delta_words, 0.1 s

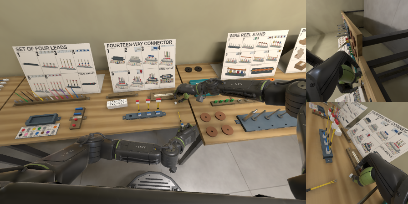R 147 574 457, -25 97 2, -77 -21 60, 8, tips 15 30 125, 15 63 125, 7 44 74, -10 41 66, -21 39 60. L 159 593 278, -3 54 84, -100 3 -5, 1, tips 16 -34 124, 16 -58 125, 6 -44 67, -10 -42 59, -22 -40 54. Base. Head 3 53. Camera 1420, 0 80 60, 100 0 0

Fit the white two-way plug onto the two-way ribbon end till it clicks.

R up 2 tipaway 2 ccw 3 open 1t500500500i500500500m500500499r500500500l499500499 L right 0 close 1t501493498i501508498m500499498r500499499l500500499 B500500500
